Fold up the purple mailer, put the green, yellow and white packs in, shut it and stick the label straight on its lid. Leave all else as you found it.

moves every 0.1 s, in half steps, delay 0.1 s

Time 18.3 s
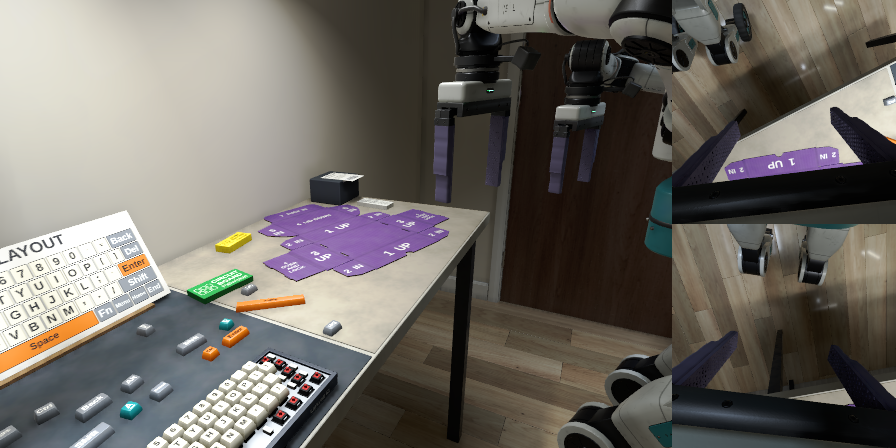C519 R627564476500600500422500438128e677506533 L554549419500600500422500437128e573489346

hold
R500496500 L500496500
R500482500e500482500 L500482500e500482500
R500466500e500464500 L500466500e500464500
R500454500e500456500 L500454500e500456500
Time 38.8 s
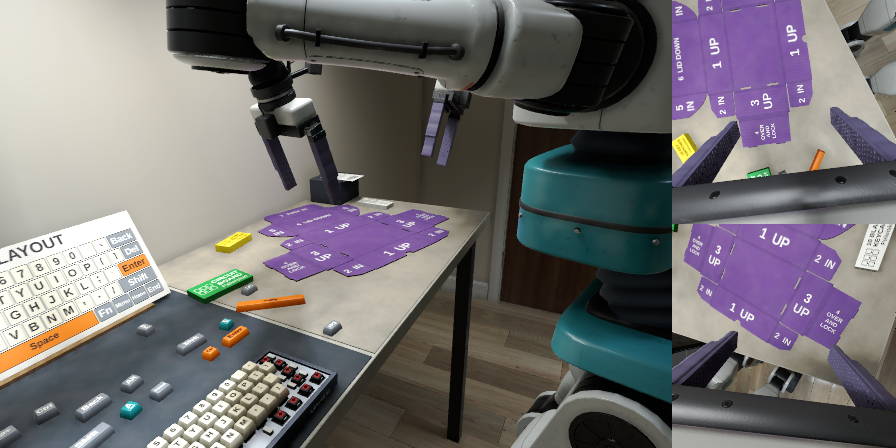C519 R554552499472593476546535582128e648494516 L489553439523595521566500425128e476488351

R404534477479520509500 L587554561483498521500
R403532475478518510500 L585554557485498521500e526484629
R401532476479518511460 L580556553487500520500
R405534478478518510460 L560574542488500515500
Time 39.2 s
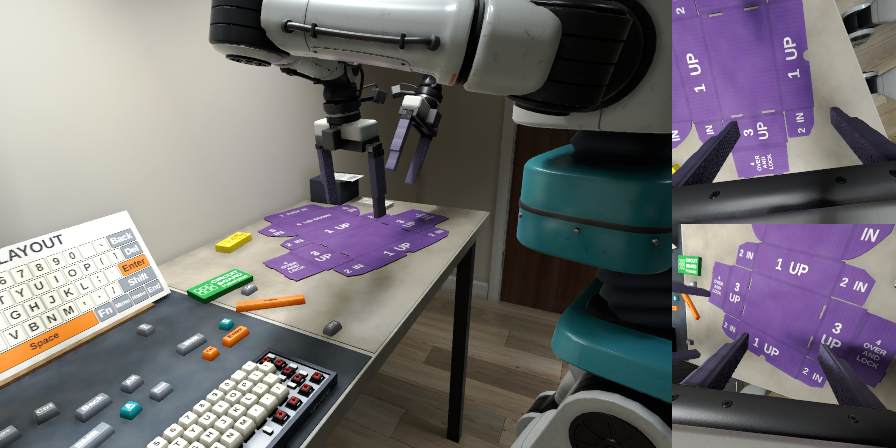C519 R533560494463586465554551568088e633501517 L509566452507599508566502425128e480485378

R410540479479518509460 L539588527494500509500
R433562484485514507460 L518560512498500504500
R462576489491508504460 L506520501
R485552495497504502460
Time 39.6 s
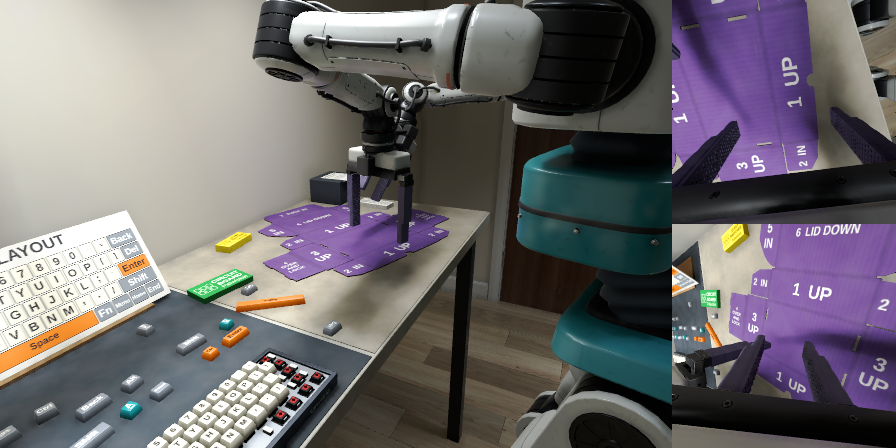C519 R514570490453578458558563553047e621511514 L519581459498600501566502425128e486490395

R496516500499502503474
hold
hold
hold
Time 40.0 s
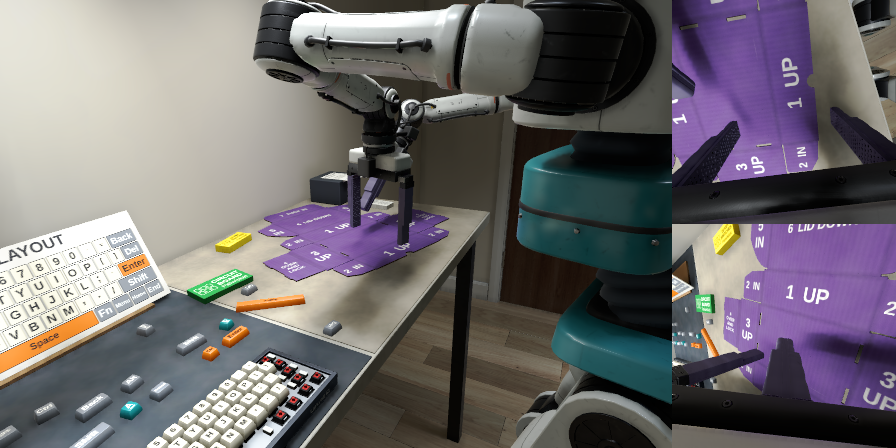C519 R513577490452577458557564551000e619515512 L519581459498600502566502425128e486490395

R500498500 L498498501
Re499500503 Le500504496
Re499506503 Le501510494
Re499512503 Le500512496
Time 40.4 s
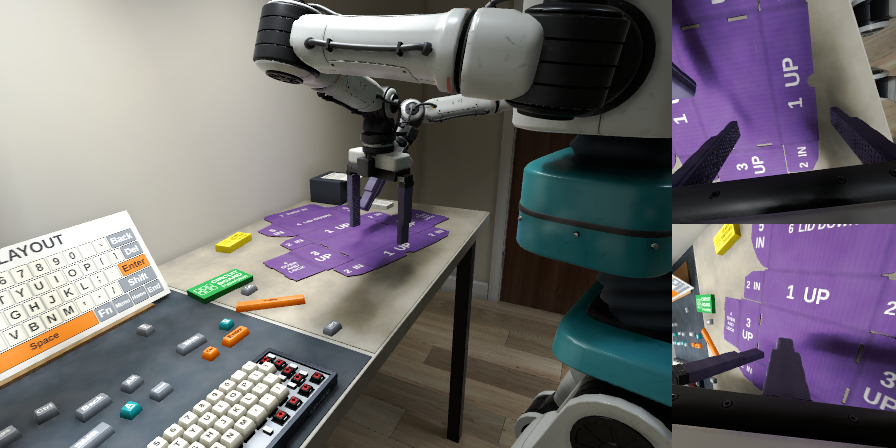C519 R513577490451577458558564551000e619515513 L519581459499600502566502425128e486490394

R500500500e499512503 L500500500e500512496
Re498510501 Le502512499
hold
hold
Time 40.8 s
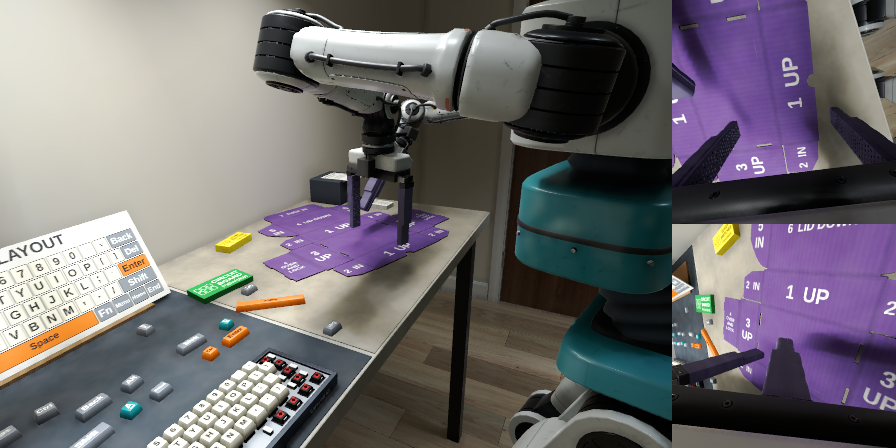C519 R512577490452577458558564551000e620517513 L519581459498600502566502425128e486493393

hold
hold
R484520486 L500530500
R471538474 L498556501
R466546470 L496556505
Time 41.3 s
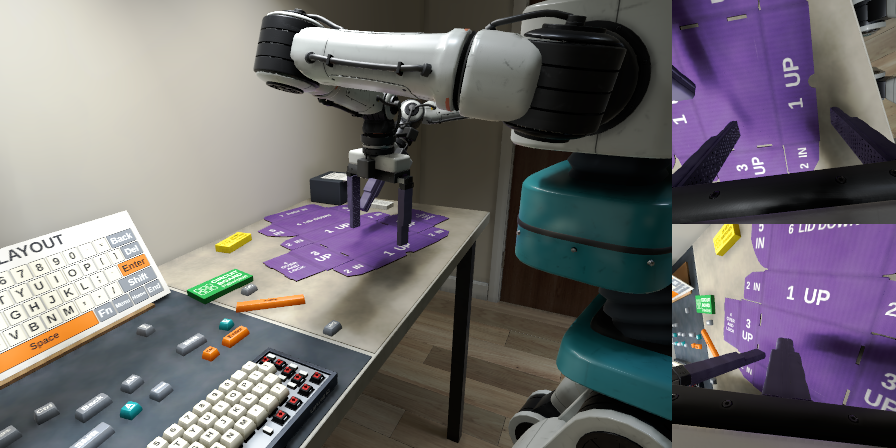C519 R511578489451576458557564551000e618518513 L519583459498600502566503425128e486494394

R468542473500500500500 L494538506
R480540480 L496518505503500501500
R488538489 L498506501
R495538496
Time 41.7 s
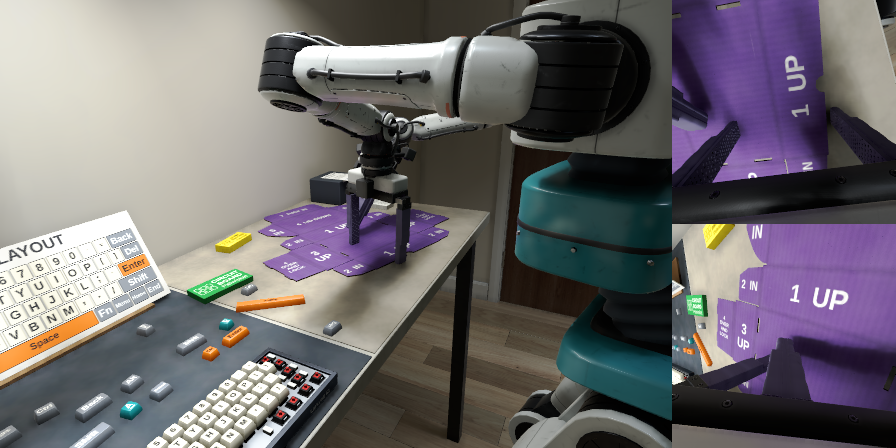C519 R505588483452577457558564551000e611523509 L518592460499600502566502425128e486499395

R498534501 L497504502
R502532499 L491504508
L485504517
R503530498 L483500518
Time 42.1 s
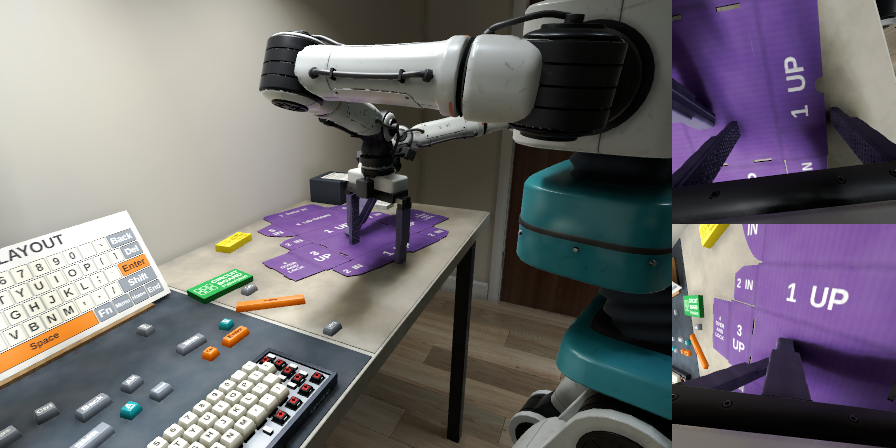C519 R504591482450576457556566550000e610525508 L518592460499600502566502425128e487500396

L489496512
R507530496 L489488512
L487478513
L486470516505498504500
